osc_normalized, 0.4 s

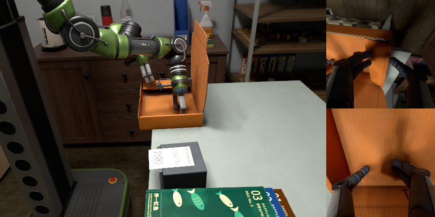R 528 -53 20, 3 0 -100, -14 99 0, 49, tips 0 -34 146, 12 33 146, -12 33 147. L 410 144 61, 31 -15 -94, 0 99 -16, 41, tips 0 29 145, 12 -29 147, -12 -28 147. Base. Camera 488 -889 526, -3 86 -51, 100 1 -4

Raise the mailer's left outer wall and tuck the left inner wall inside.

[0.002, -0.003, -0.001, 0.000, 0.000, 0.000, 0.12, 0.000, 0.000, 0.000, 0.000, 0.000, 0.000, 0.000, 0.000, 0.000, -0.015, 0.033, -0.121, 0.257, 0.110, 0.029, 0.48, 0.000, -0.038, -0.006, 0.000, 0.065, -0.010, 0.000, 0.030, 0.001, 0.000, 0.000, 0.000]
